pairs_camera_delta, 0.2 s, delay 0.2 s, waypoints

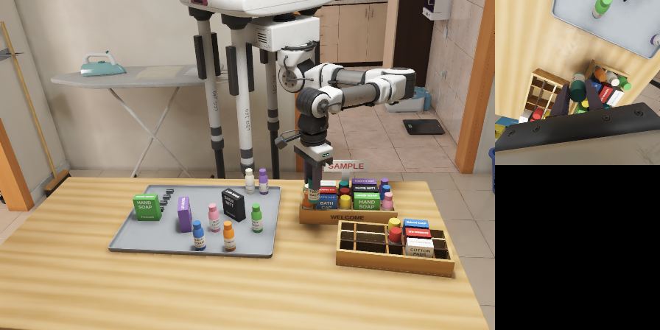R 173 45 1102, 7 87 49, -43 -41 80, 29. Base. Camera 759, -7 -87 -49

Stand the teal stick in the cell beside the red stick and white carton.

position x=+40 y=+14 z=-29 rotation rx=-0.7 ry=-0.4 rz=-0.7 grip=-9 | base forward=+0 left=+0 turn_left=+0.0
